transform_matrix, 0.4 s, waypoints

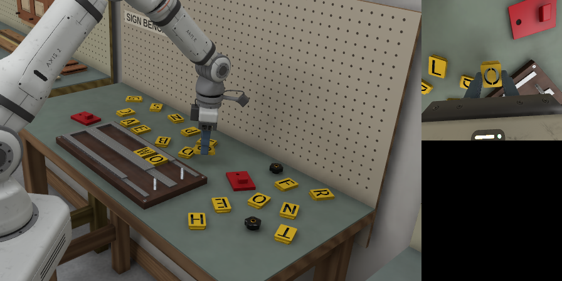R 466 -377 58, 0 4 -100, -99 -10 -1, 37. Base. Camera -721 -470 651, 90 6 -43, 9 -99 6
matrix: 0.105 -0.995 0.001 0.466 -0.994 -0.104 0.044 -0.377 -0.043 -0.006 -0.999 0.058; gripper: 0.037
base: 0.000 0.000 0.000

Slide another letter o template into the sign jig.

matrix: 0.661 -0.748 -0.063 0.400 -0.745 -0.664 0.069 -0.306 -0.093 0.002 -0.996 0.053; gripper: 0.029
